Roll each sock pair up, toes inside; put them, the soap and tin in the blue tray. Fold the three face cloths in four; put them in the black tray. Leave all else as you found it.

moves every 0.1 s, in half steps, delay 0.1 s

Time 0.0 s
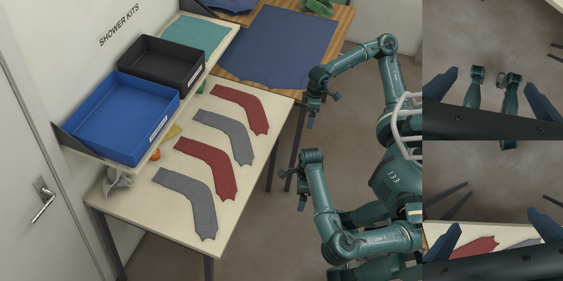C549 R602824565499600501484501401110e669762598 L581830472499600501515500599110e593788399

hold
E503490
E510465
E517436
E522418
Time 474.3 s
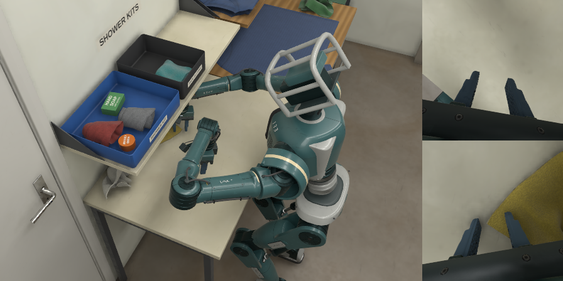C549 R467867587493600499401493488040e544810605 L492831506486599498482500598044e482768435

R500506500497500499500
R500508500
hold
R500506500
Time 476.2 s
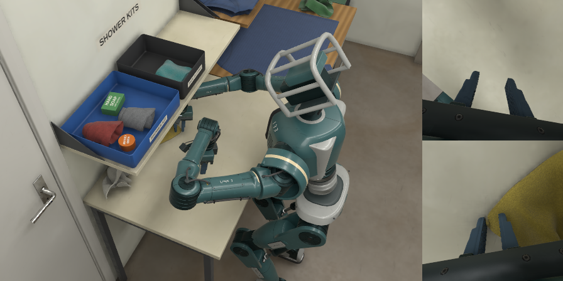C549 R466867587492600499401492487021e543810604 L492831506486599498482500598044e482768435

R498506501501500497496
hold
R498506501500500500496
hold
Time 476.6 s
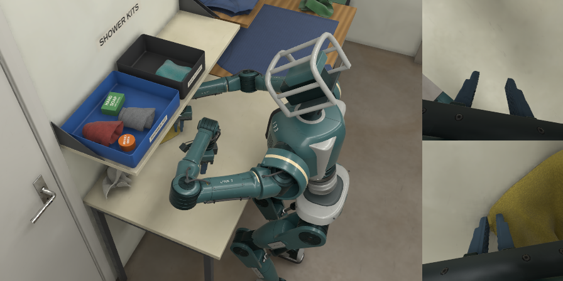C549 R465867587493600499401493487013e542810603 L492831506486599498482500598044e482768435

R498506501500500500497
hold
R498506501501500497497
R497506499
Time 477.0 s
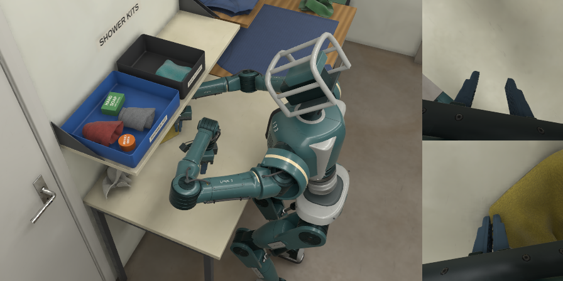C549 R465867587492600499401492487004e542810603 L492831506486599498482500598044e482768435

hold
R500506500500500500500
hold
R500506500500500500505
hold
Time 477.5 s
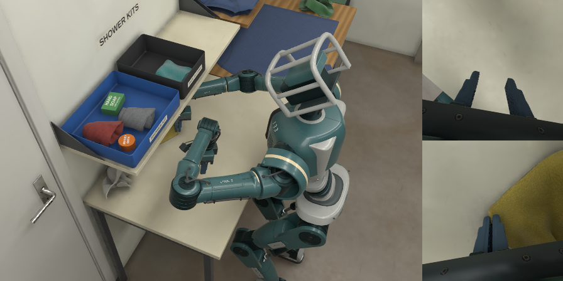C549 R464867587493600499401493487003e542809602 L492831506486599498482500598044e482768435

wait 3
R510500498498500501500
R520494495499500503500
R537488494500500504500
R547486491500500504500
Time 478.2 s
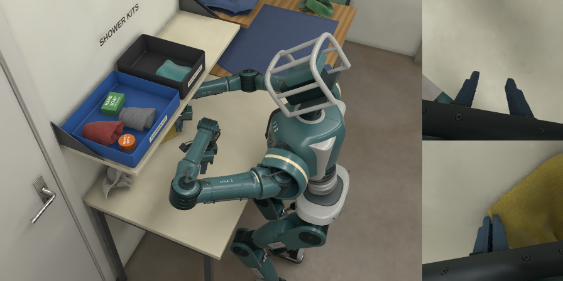C549 R466867586492600499401492487003e544810605 L492831506486599498482500598044e482768435

R555490490
R557494489498498501500
R558496491498496501500
R556498492
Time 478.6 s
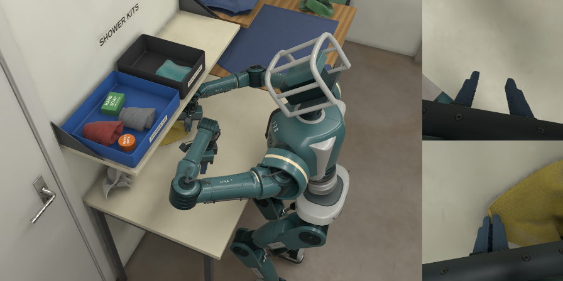C549 R477864584489599499402489487003e553812614 L492831506486599498482500598044e482768435

R556498492498498501500
R557498489498496501500
R556498492
R556498492500498500500
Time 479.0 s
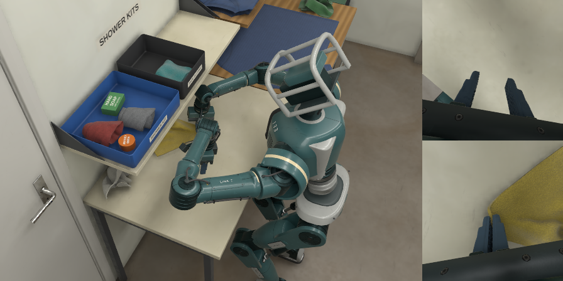C549 R489864582487599497402487484003e561814620 L492831506486599498482500598044e482768435

R557498494501496502500
R556498498
R557500500500496500500
R556500502499496498500
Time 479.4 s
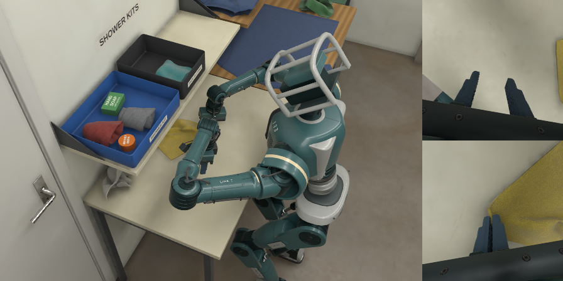C549 R501863581486599498403486482003e570814625 L492831506486599498482500598044e482768435

R557498504499494498500
R557498504500494500500
R555500505500494500500
R556500507
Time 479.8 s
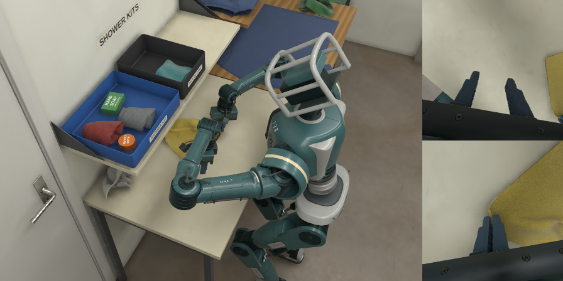C549 R513863582486599497403486479003e580813630 L492831506486599498482500598044e482768435

R556500507499496498500
R556498507500494500500
R556500511499492498500
R555502514501492497500
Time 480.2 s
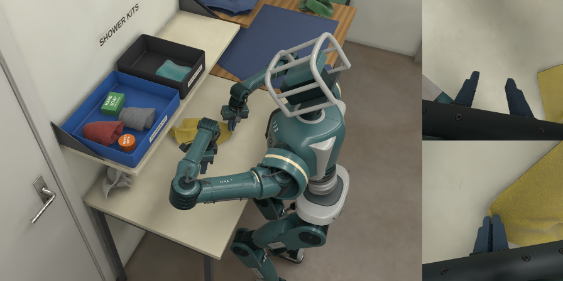C549 R525863583486599496404486475003e590811633 L492831506486599498482500598044e482768435

R555502519501492497500
R551502520502492495500
R542502518500494496500
R530502512501496497500
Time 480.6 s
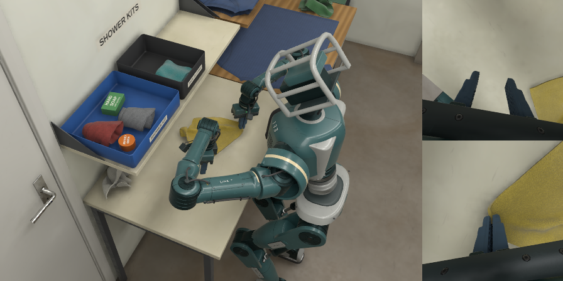C549 R535863587488599496405488470003e601806636 L492831506486599498482500598044e482768435

R517500508
hold
R500500500499498498500
hold
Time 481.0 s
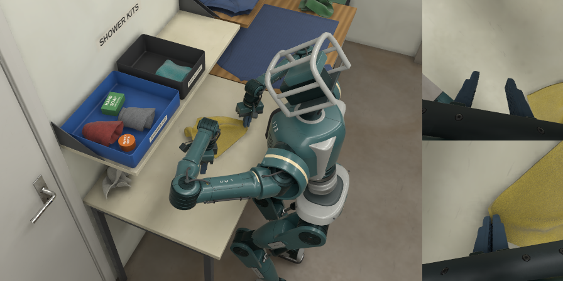C549 R541863589490599496406489468003e606804636 L492831506486599498482500598044e482768435

hold
L505508511502500499496
L511520524
L517532536503500496500
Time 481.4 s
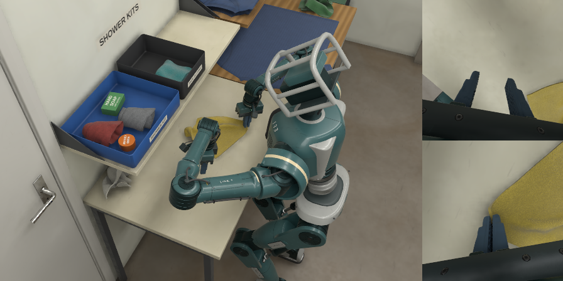C549 R541863589491599496406490467003e606804636 L492832507487599498482499598044e482769436

L520540548506500495500
L522544552506500495500
L524544551506500495500e490518553
L524544553506500495500
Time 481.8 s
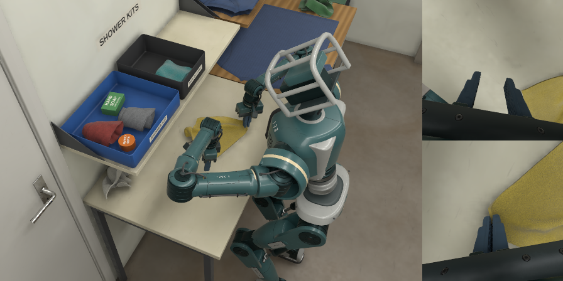C549 R541863589491599496406490467003e606804636 L496840516489599501481497598040e479773445

L523542553506500495500
L520544552505498496500
L516542554505500496500
L514540558505500496500
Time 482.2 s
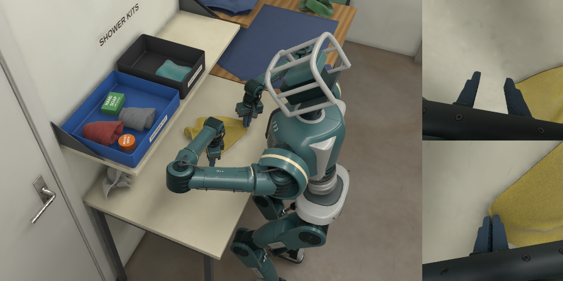C549 R541863589491599496406490467003e606804636 L500848526493600505481494598040e478778457

L512538558503500496500
L512538558500500496500
L511536557500500496500
L507530548503500496500
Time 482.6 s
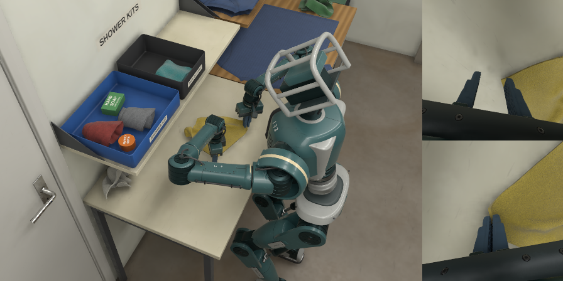C549 R541863589491599496406490467003e606804636 L504858540497600506480494598040e478784469

L504522533
L503512516
hold
hold
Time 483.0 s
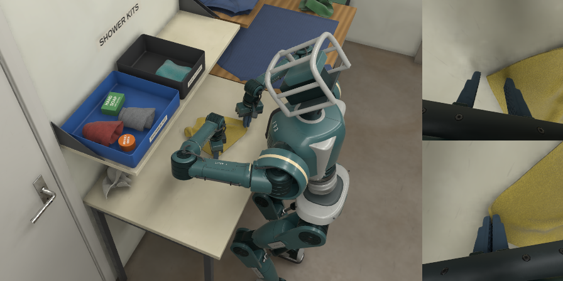C549 R541863589491599496406490467003e606804636 L505863547498600507480493598040e480788476

L500498500
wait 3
L497500499
hold
hold
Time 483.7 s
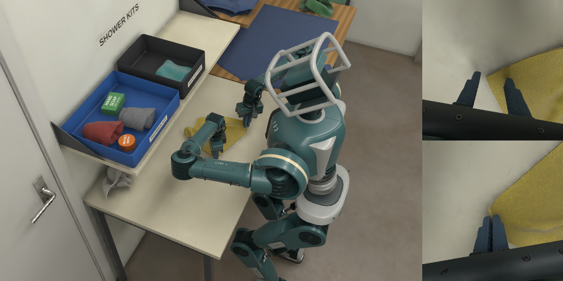C549 R541863589491599496406490467003e606804636 L504863547498600507480493598040e480788476

hold
L502510499499502498500
L502520499
L502516499
L503506501
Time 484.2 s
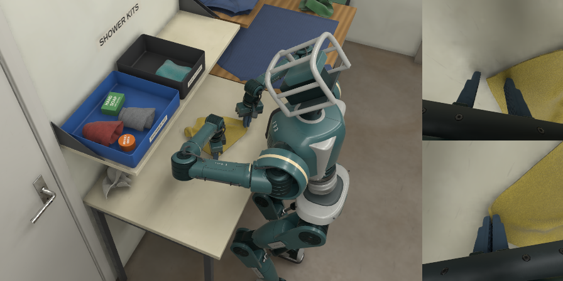C549 R541863589491599496406490467003e606804636 L505865547499600507481493598040e480790476

hold
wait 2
L500502500
L500504500
L500506500
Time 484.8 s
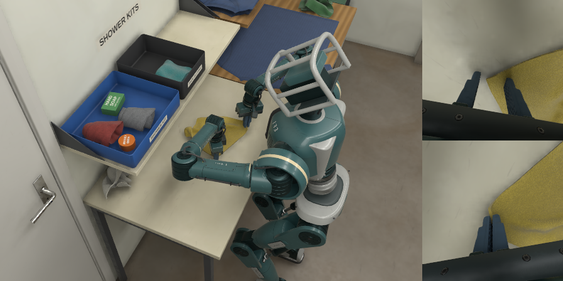C549 R541863589491599496406490467003e606804636 L505865547499600507481493598040e480790476

L500506500
L498506501
hold
L500504500
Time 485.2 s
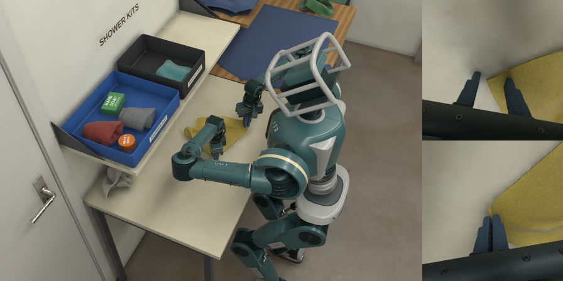C549 R541863589491599496406490467003e606804636 L505866547499600507481493598040e480791476

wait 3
L500506500
hold
hold
L500504500499500498496
hold
L498504501500500500496
L498504501498500501496
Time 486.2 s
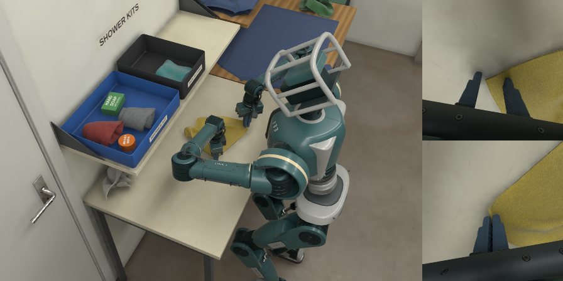C549 R541863589491599496406490467003e606804636 L505866548499600507481493598036e480791476

L498504501
L498504501498500501496
L499504503
L498504501499500498496
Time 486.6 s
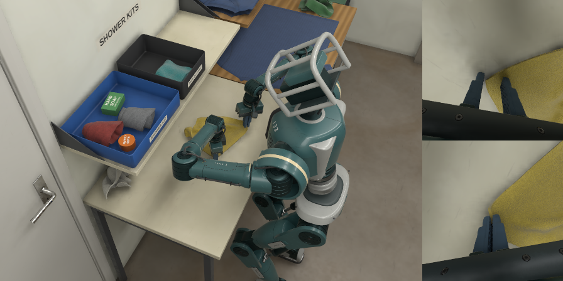C549 R541863589491599496406490467003e606804636 L505866548499600507481493598028e480791477

L499504503
L498506501498498501496
hold
L500504500498500501496
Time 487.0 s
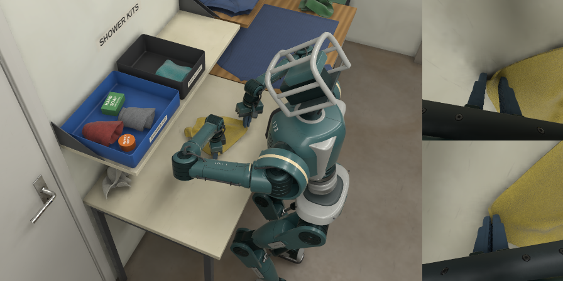C549 R541863589491599496406490467003e606804636 L505866549499600507481493598020e480791477

L498504501
L498506501499500498496
hold
L500504500498500501497
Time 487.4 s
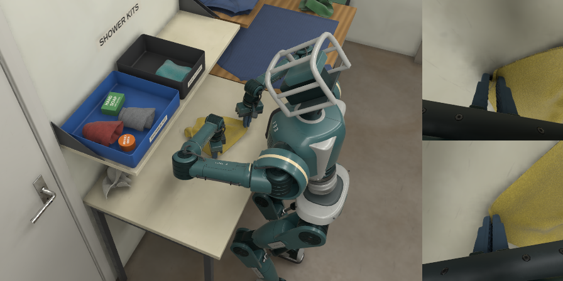C549 R541863589491599496406490467003e606804636 L504866549499600507481493598012e480791478

L499504503498500501500
L498506501500500500497
L498506501
L500506500497500499497
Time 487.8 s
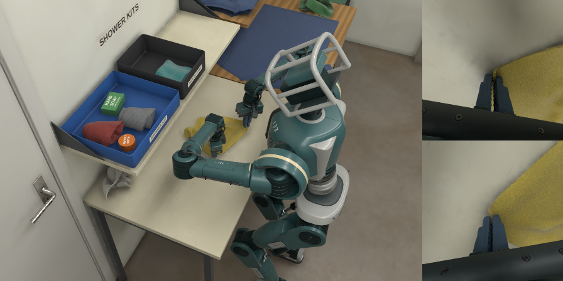C549 R541863589491599496406490467003e606804636 L504866550499600507481492598005e480791478

hold
hold
L499504498500500500500
hold
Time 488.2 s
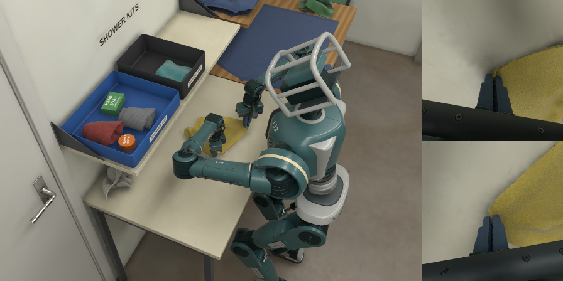C549 R541863589491599496406490467003e606804636 L504866550499600507481493598003e481791479

L499506498500500500505
hold
L500504500498500501505
hold
hold
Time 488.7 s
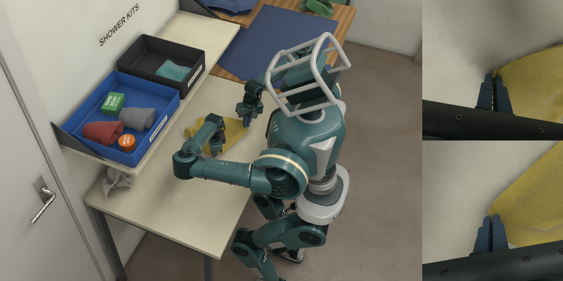C549 R541863589491599496406490467003e606804636 L504866550499600507481493598004e481791478

hold
R499494498 L501496493500498500500
R496484495 L505484487500494500500
R494474492502500499500 L507468481500490500500
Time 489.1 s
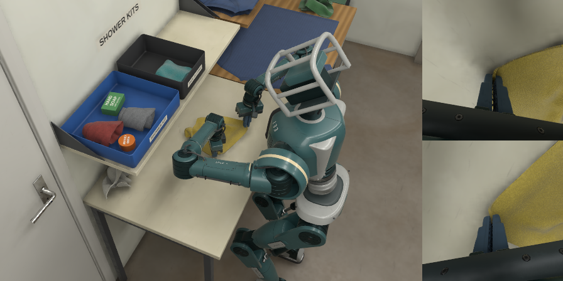C549 R541863589491599496406490467003e605804636 L504866550499600507481493598004e481791478

R495468489 L509456476500490500500
R493464485502500499500 L509452472499490498500
R492464482503498496500 L509456467499488498500
R492466477 L509460463497488499500
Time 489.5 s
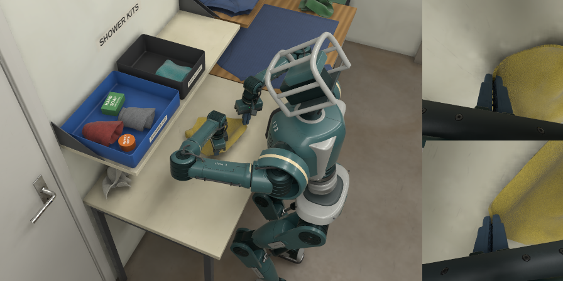C549 R539855586491600497406491467003e602804637 L507856544499600507473493596004e479786474

R493466475501498497500 L510464460498490501500
R492466473 L511466457498492501500
R492466473501498497500 L511466457497492499500
R491466471 L511464457497492499500
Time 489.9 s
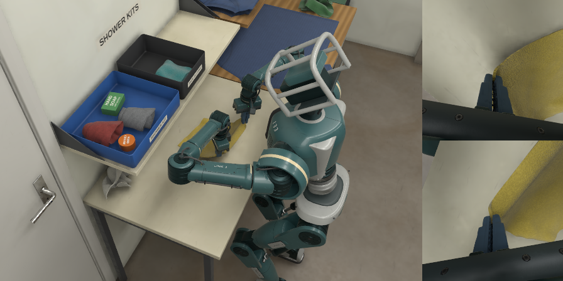C549 R537848580493600498406492466003e593804636 L509849536498600506466493594004e478781467

R491466471501498497500 L511466457497492499500
R491466471 L508466456497492499500
R491468471501500497500e452486491 L507468457
R493474475e459480493 L505474464
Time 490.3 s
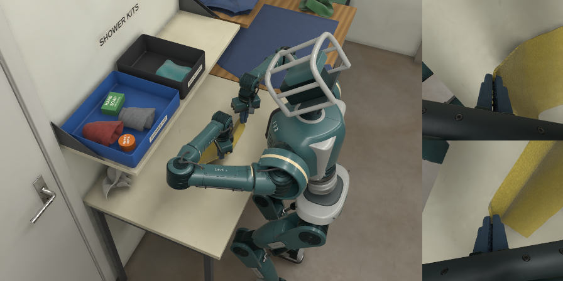C549 R535840574494600498406494465003e583804634 L511841526498600505461495592004e478777459

R493482481e468480493 L502482475
R498492490 L500490487
R498498496
R500500500 L499500498
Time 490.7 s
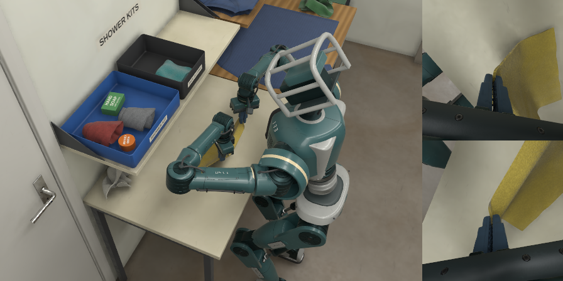C549 R534837570495600498406495466003e576800633 L512838522498600505461495592004e478775453

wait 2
R501498502 L500498500
R501490502e500488500 L500490500e500486500
R500476500e500474500 L500478500e500472500
R500464500e500462500 L499466498e500462500
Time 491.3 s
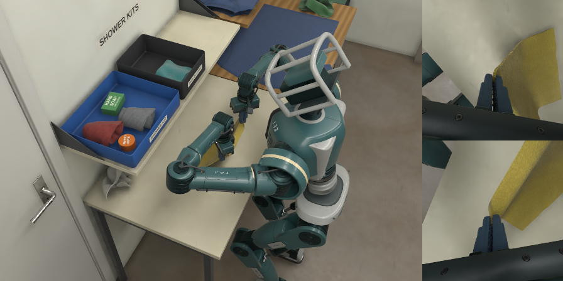C549 R534836570495600498406495466003e576800633 L512837522498600505461495592004e478774453

R500456500e500456500 L499456498e500456500
R500448500e498452501 L500446500e501450497
R500446500e497452499 L500446500e502452499
R501450502e498454501 L500450500e500454500
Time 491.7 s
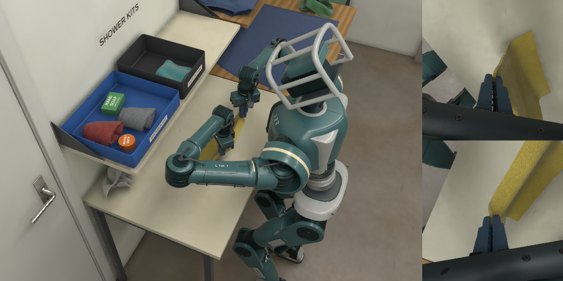C549 R534829570495600498406495466003e576791633 L512829522498600505461495592004e478764453

R501458502e500460500 L500458500e500458500
R501464502e500462500 L500464500e500462500
R500466500e500464500 L499466498e500464500
R500462500e500462500 L499462498e499462498
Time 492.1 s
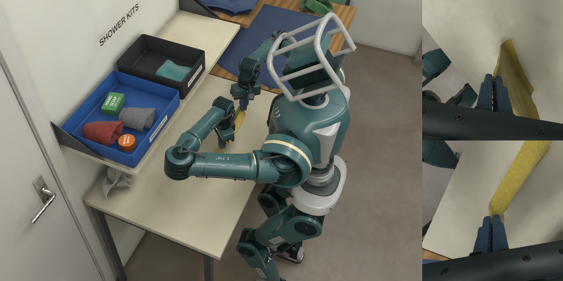C549 R534817570495600498406495466003e576782633 L512818522498600505461495592004e478755453

R500458500e500458500 L500458500e500458500
R500458500e500458500 L500460500e500458500
R501458502e500458500 L500460500e500458500
R501462502e500460500 L499460498e500460500
